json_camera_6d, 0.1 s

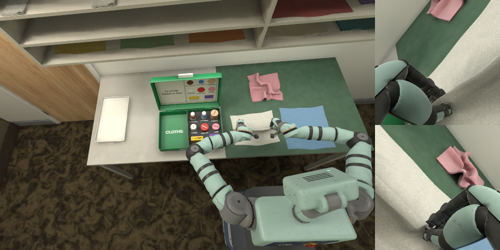R 524 11 1231, 7 37 92, -9 -92 38, 0, tips 12 31 104, 19 41 105, 3 45 104. L 326 21 1244, 7 37 93, -1 93 -37, 0, tips 13 -30 103, 18 -40 105, 3 -42 103. Base. Camera 1209, -7 -39 -92
{"right": {"position": [0.524, 0.011, 1.231], "rotation": [-0.993, 0.113, 0.031, -0.093, -0.921, 0.379], "gripper": 0.000, "thumb": [0.012, 0.031, 0.104], "index": [0.019, 0.041, 0.105], "middle": [0.003, 0.045, 0.104]}, "left": {"position": [0.326, 0.021, 1.244], "rotation": [0.997, -0.015, -0.072, -0.013, 0.928, -0.372], "gripper": 0.000, "thumb": [0.013, -0.030, 0.103], "index": [0.018, -0.040, 0.105], "middle": [0.003, -0.042, 0.103]}, "base": [0.000, 0.000, 0.000]}

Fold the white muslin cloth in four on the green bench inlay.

{"right": {"position": [0.524, 0.008, 1.224], "rotation": [-0.993, 0.113, 0.031, -0.092, -0.920, 0.380], "gripper": 0.000, "thumb": [0.015, 0.057, 0.092], "index": [0.014, 0.021, 0.094], "middle": [0.004, 0.038, 0.101]}, "left": {"position": [0.325, 0.018, 1.237], "rotation": [0.997, -0.015, -0.072, -0.013, 0.928, -0.373], "gripper": 0.000, "thumb": [0.016, -0.053, 0.093], "index": [0.015, -0.021, 0.094], "middle": [0.004, -0.039, 0.101]}, "base": [0.000, 0.000, 0.000]}
